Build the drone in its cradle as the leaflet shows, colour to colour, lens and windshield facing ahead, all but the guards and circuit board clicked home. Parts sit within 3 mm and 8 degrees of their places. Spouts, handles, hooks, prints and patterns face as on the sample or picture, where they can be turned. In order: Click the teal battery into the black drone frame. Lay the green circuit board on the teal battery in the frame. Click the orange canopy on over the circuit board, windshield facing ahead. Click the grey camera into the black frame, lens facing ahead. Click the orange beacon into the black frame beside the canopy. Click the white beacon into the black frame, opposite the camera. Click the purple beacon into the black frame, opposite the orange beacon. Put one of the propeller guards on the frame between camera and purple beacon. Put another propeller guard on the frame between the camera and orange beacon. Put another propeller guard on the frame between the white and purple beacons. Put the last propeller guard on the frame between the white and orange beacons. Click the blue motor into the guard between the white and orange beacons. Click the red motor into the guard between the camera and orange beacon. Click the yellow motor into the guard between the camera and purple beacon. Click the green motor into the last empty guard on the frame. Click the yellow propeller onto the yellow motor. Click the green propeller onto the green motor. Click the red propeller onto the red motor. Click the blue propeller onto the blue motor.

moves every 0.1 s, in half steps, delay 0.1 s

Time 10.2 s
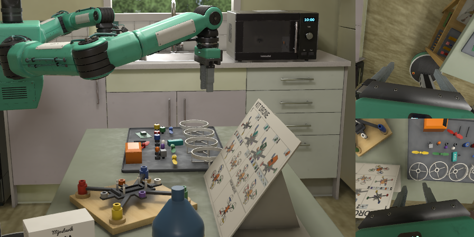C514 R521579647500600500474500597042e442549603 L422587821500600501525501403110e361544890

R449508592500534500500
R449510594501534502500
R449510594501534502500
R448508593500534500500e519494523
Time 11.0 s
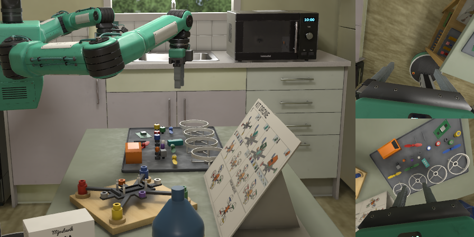C514 R501583683500600499520501598042e448549611 L422587821500600501525501403110e361544890

R462506567500524500500
R472504549502516499500
R482502531502510499500
R490500514
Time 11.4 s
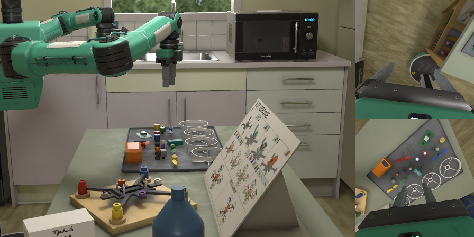C514 R491586701500600499541501591042e453549618 L422587821500600501525501403110e361544890

R497498502500502500500
R499498498
hold
hold
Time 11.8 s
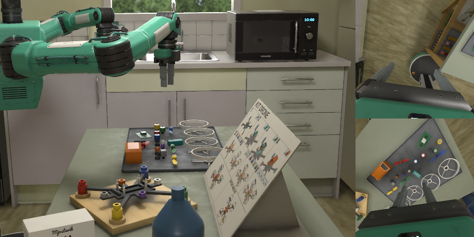C514 R490586703500600499543501590042e454549619 L422587821500600501525501403110e361544890

hold
hold
R501500497
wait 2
R497498499
hold
R497502499500508500490
R499510498500522500500
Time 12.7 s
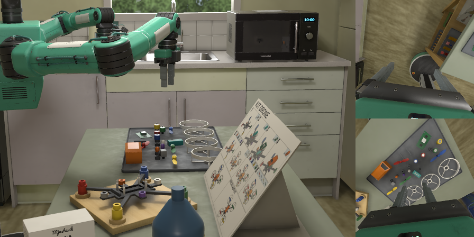C514 R491586703500600499543501590042e454550619 L422587821500600501525501403110e361544890

R501516497500534500500
R501518497500538500500
R501518497500538500500
R501518497500538500500e500500500
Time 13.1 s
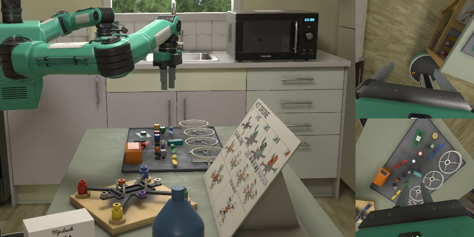C514 R491589702500600499562501579032e454551618 L422587821500600501525501403110e361544890

R502518499500540500500
R502518499499540498500
R501518497499538498500
R501518497500538500500
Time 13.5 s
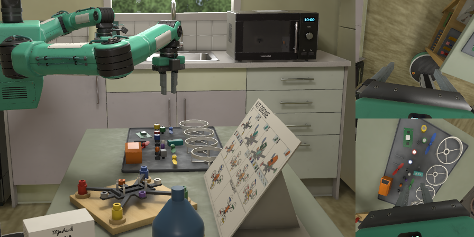C514 R492594702500600499582501557032e454551618 L422587821500600501525501403110e361544890

R501518497500538500500
R502518499502538499500
R502518499502538499500
R501518497500538500500
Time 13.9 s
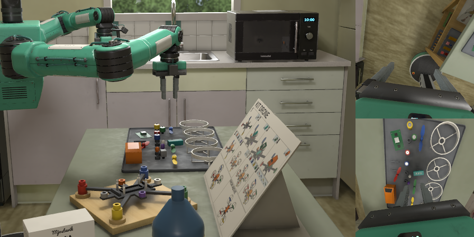C514 R492597702500600499594501535032e454553618 L422587821500600501525501403110e361544890

R501518497500538500500
R502518499499538498500
R502518499499538498500
R500518500500538500500
